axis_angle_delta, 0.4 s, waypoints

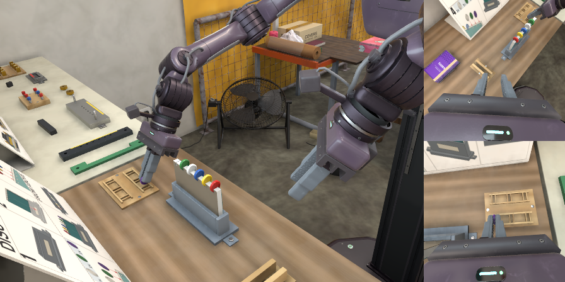R 662 -261 901, 53 6 -85, 12 -99 0, 4. L 546 123 1059, 36 -39 -84, -74 -68 0, 30. Base. Camera 870 437 1402, -43 -75 -51, -84 53 -7

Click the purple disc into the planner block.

right position: -2.0 3.7 7.4; rotation: 0.87 0.50 0.00 0.1; gripper: 0.0
left position: 0.0 0.0 0.0; rotation: -0.26 -0.95 0.19 0.1
base: 0.0 0.0 0.0
